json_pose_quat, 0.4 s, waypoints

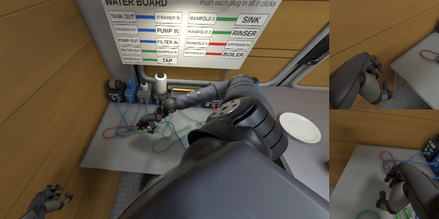R 368 -148 118, -22 45 -87, 90 44 0, 14, tips 17 27 106, 17 67 108, 7 44 74, -10 40 66, -22 39 60. L 368 242 152, 18 -46 -87, -93 -36 0, 14, tips 17 -27 106, 17 -67 108, 7 -43 75, -10 -40 66, -22 -39 59. Base. Head -43 54. Camera 103 -50 703, 43 -40 -81, -68 -73 0
{"right": {"position": [0.368, -0.148, 0.118], "rotation": [0.217, -0.513, -0.819, -0.137], "gripper": 0.014, "thumb": [0.017, 0.027, 0.106], "index": [0.017, 0.067, 0.108], "middle": [0.007, 0.044, 0.074], "ring": [-0.010, 0.040, 0.066], "little": [-0.022, 0.039, 0.060]}, "left": {"position": [0.368, 0.242, 0.152], "rotation": [0.145, 0.798, -0.544, 0.213], "gripper": 0.014, "thumb": [0.017, -0.027, 0.106], "index": [0.017, -0.067, 0.108], "middle": [0.007, -0.043, 0.075], "ring": [-0.010, -0.040, 0.066], "little": [-0.022, -0.039, 0.059]}, "base": [0.000, 0.000, 0.000], "head": [-0.753, 0.948]}

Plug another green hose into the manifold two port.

{"right": {"position": [0.342, -0.177, 0.113], "rotation": [0.243, -0.335, -0.906, -0.089], "index": [0.017, 0.066, 0.108], "middle": [0.007, 0.044, 0.075], "little": [-0.021, 0.039, 0.060]}, "left": {"index": [0.017, -0.066, 0.108], "little": [-0.021, -0.039, 0.059]}, "head": [-0.750, 0.948]}
